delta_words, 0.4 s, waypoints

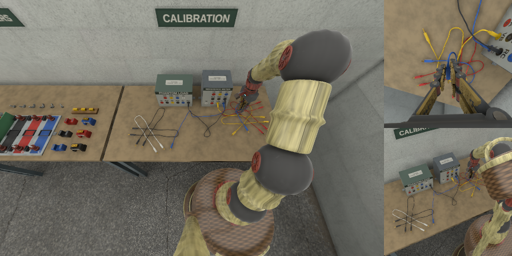R 322 764 544, 5 100 2, -42 0 91, 10. Base. Camera 925, 0 88 47, 100 0 0

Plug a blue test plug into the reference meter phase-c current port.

R left 50 up 10 away 30 tipaway 1 ccw 38 close 10 B500501500
